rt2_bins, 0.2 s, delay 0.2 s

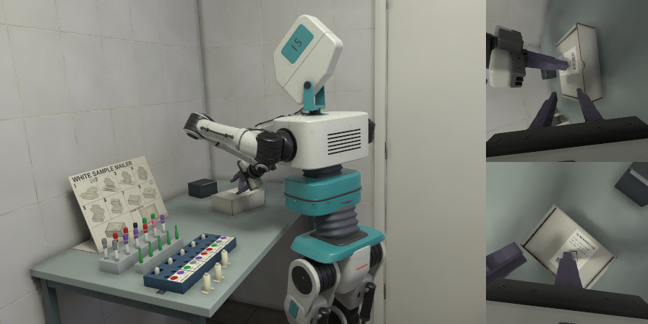R 538 34 97, 11 19 -98, 66 -74 -7, 0. L 466 106 132, 85 -2 -52, -52 -10 -85, 50. Base. Camera -904 989 559, 81 -55 -19, -57 -82 -6

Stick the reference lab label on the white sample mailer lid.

0 127 128 125 129 128 128 254 128 128 128 128 128 128 155 128 128 128
